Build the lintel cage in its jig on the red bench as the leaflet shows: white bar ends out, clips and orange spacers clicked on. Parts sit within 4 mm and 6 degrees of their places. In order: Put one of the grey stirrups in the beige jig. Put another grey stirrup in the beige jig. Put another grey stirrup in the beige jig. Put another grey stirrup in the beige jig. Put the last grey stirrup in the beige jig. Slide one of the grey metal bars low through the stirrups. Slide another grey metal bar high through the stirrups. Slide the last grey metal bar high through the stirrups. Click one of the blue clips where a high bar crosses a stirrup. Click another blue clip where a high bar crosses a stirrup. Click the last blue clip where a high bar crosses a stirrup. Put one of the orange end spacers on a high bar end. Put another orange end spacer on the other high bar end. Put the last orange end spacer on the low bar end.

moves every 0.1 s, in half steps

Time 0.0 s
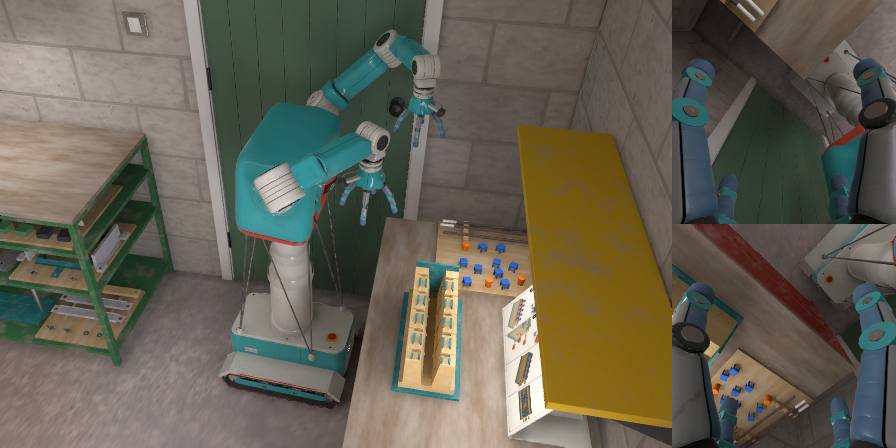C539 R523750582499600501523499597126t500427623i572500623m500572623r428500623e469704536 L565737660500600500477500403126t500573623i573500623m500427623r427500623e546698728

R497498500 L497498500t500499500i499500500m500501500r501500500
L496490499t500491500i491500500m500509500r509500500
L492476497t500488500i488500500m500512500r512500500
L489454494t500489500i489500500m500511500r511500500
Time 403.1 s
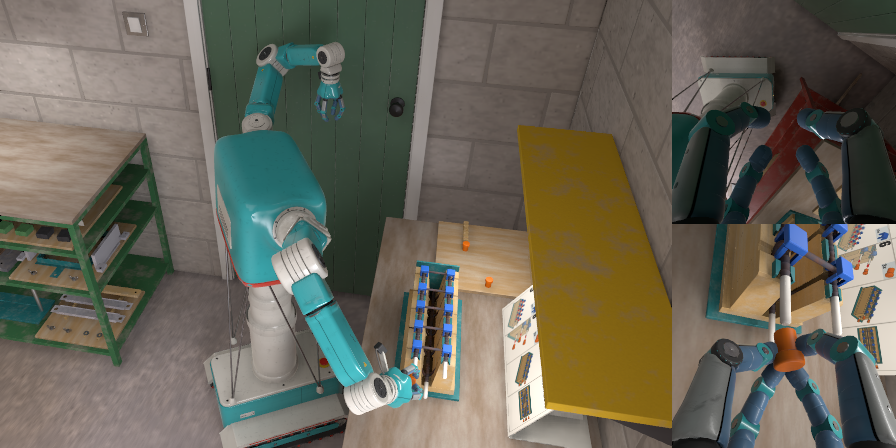C539 R546788464554561558574499433010t500487621i520500622m500510620r493500621e483714481 L496749707500600500542500591034t500523623i524500623m500476623r476500624e446722752

R502506501515502497500t502514492i473499483m506490495r505499498
R503508502520504498500t502514492m506490495r505499498
R503508502520506498500t502514492m506490495r505499498
R502504507512504497500t502514492i472499482m506490494r505499497
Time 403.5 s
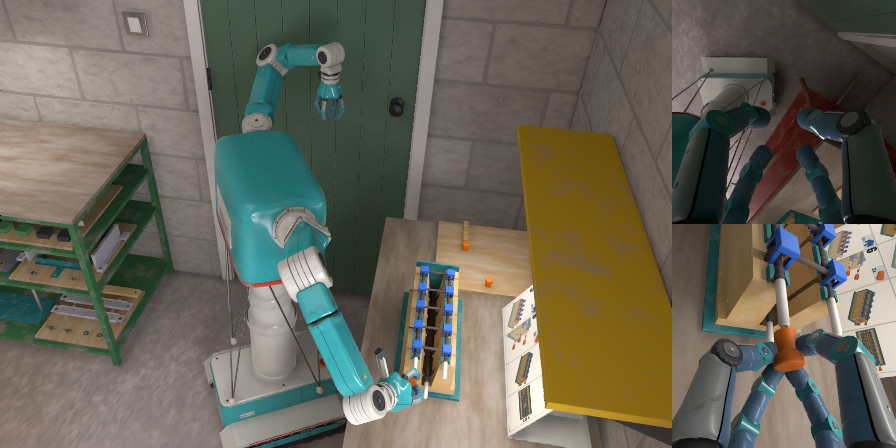C539 R547790464557551564572506431010t500487621i520500622m500510621r493500621e486718478 L496749707500600500542500591034t500523623i524500623m500476623r476500624e446722752

R501500508t502514492m506490494r505499497
R500498510t502514491m506490494r505499497
R501498508t502514492i473499483m506490495r505499498
R501498506t502514492m506490495r505499498
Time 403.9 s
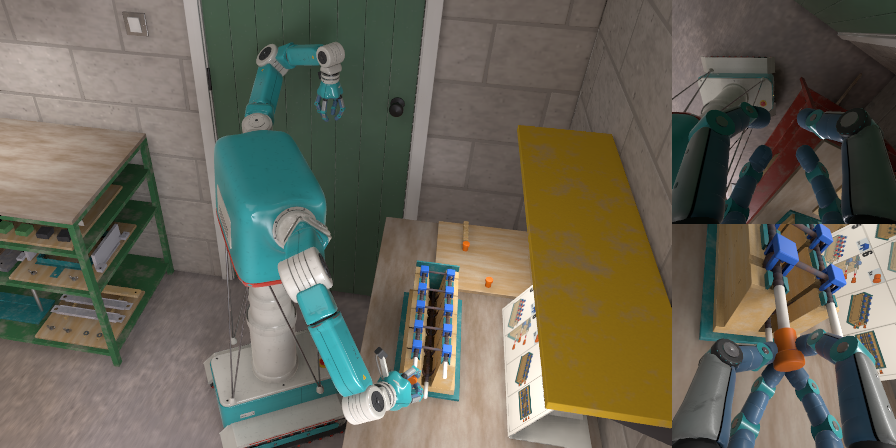C539 R547790466558550565572507431010t500487621i520500622m500510621r493500621e486718479 L496749707500600500542500591034t500523623i524500623m500476623r476500624e446722752

R499498504t502514492m506490495r505499498
R499498504t502514492m506490495r505499498
Rt502515491i472499482m506489494r506499497
Rt502516490i470499479m506486492r509499495
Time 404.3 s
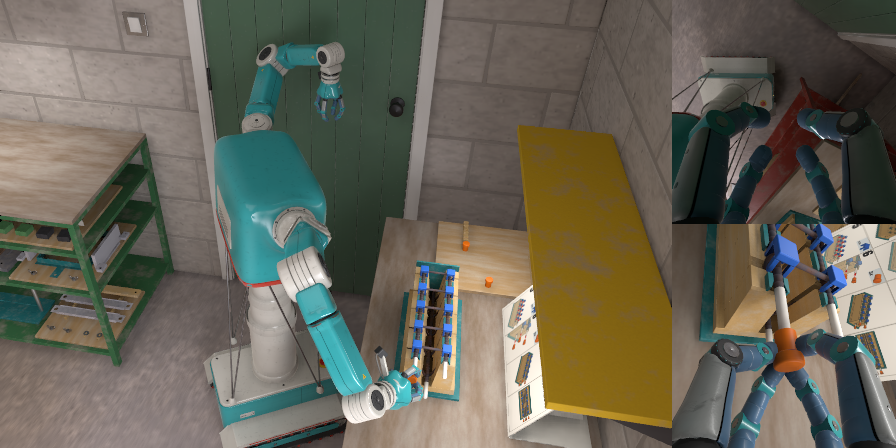C539 R547790467558550565572507431009t500487621i520500622m500510621r493500621e485718479 L496749707500600500542500591034t500523623i524500623m500476623r476500624e446722752

Rt502518488i468499476m506484489r512499492
Rt502519487i467499476m506483489r513499492
R501498511t502519487m506483489r512499492
R504498521t502519487i467499475m506484490r511498493
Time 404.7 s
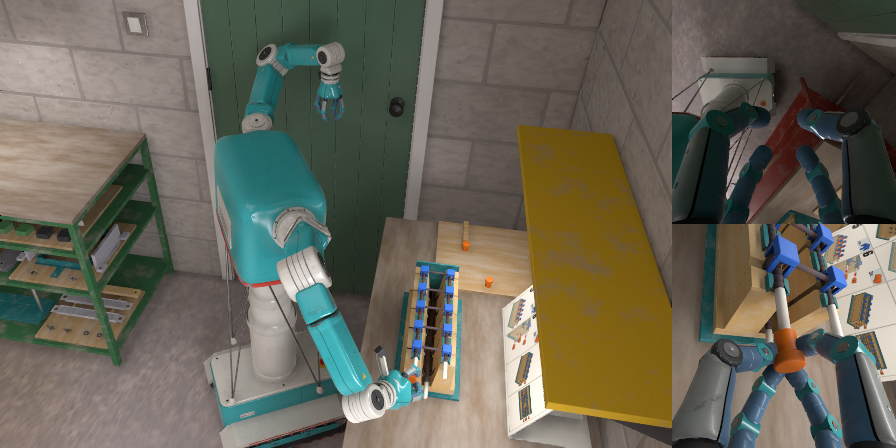C539 R547790467558550564571507430007t500488621i520500622m500509620r494500620e485718479 L496749707500600500542500591034t500523623i524500623m500476623r476500624e446722752

R506500528t502518488i467499475m506485490r510498494
R510502530t502518488i466499475m507486491r509498495
R510500530t500516491i470500483m500479485r521500483
R510500533
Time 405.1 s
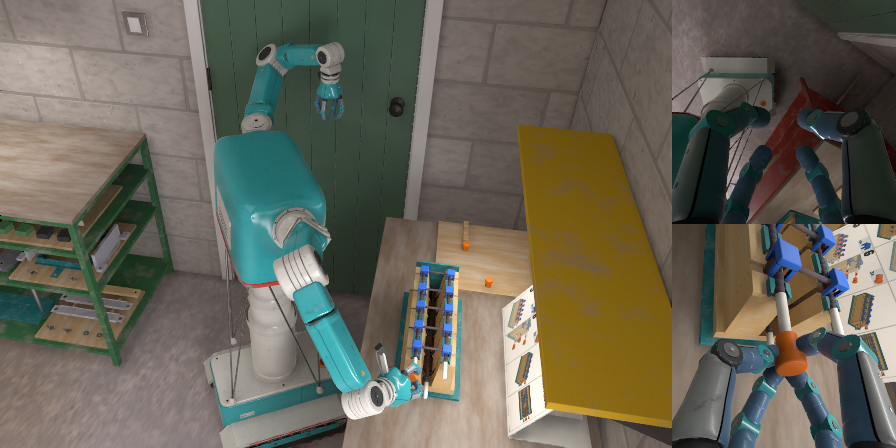C539 R547791469559551563571506430006t500489619i521500621m500509619r495500620e484716479 L496749706500600500542500591034t500523623i524500623m500476623r476500624e446722752

R513500533503496500500
hold
R511500531
hold
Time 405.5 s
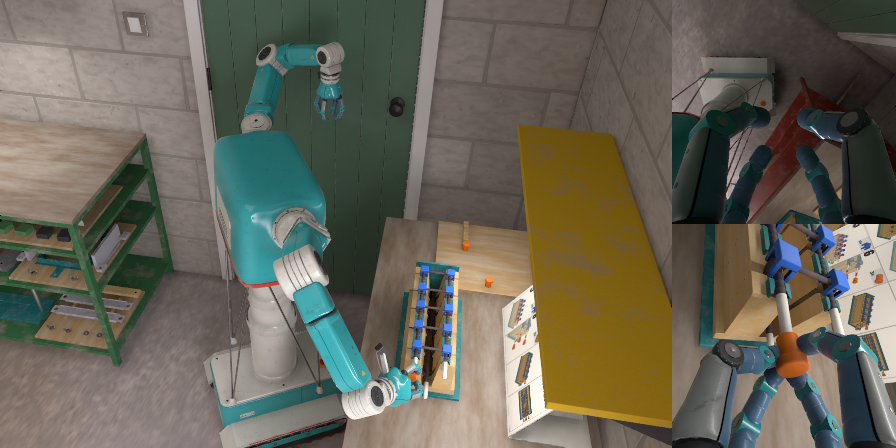C539 R547791469559550564571507430005t500490619i521500622m500508619r496500619e484716479 L496749706500600500542500591034t500523623i524500623m500476623r476500624e446722752

hold
R507498518
R504496505e500508497
R501496498
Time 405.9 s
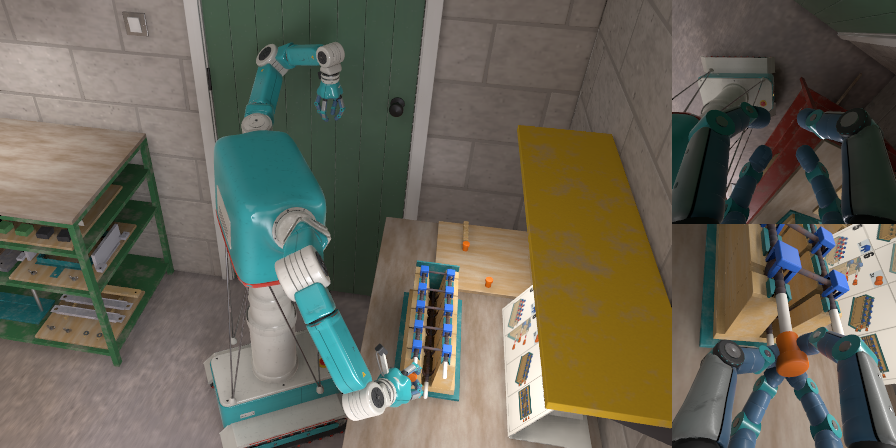C539 R547790469558550565572507431004t500490620i521500622m500508619r496500619e484718479 L496749707500600500542500591034t500523623i524500623m500476623r476500624e446722752

R499496494
hold
Rt500511494i475500488m500486491r513500491
Rt500509495i477500489m500488492r512500492
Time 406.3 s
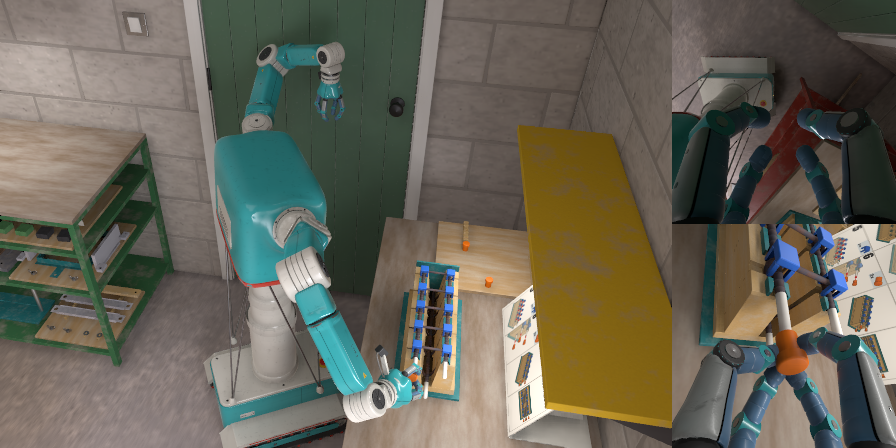C539 R547790468557549565572507431005t500490620i522500622m500508619r496500619e485718479 L496749707500600500542500591034t500523623i524500623m500476623r476500624e446722752

hold
R498498499r512500491
R498500499504498498500
R500502500511494499500
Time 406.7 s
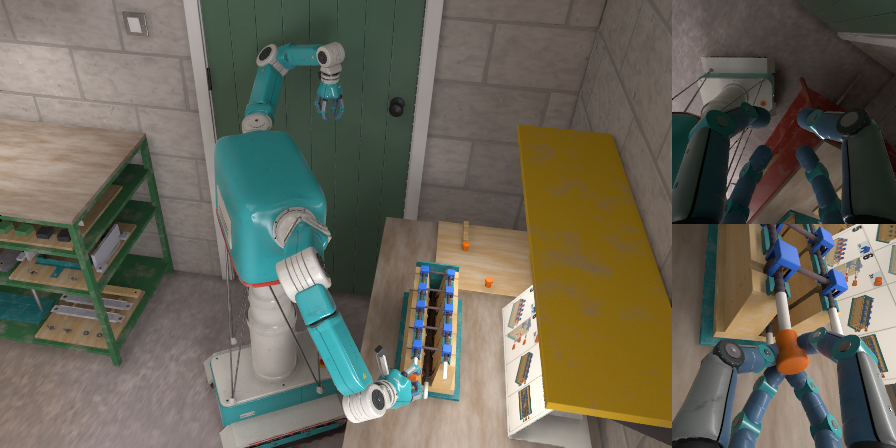C539 R547790468557548566572508432005t500489620i522500622m500508620r496500619e485719478 L496749707500600500542500591034t500523623i524500623m500476623r476500624e446722752

R503502500517492498500
R503504500520490498500
R502504501524488496500e560536491
R502506501524488496500t500511494i474500487m500486491r513500490
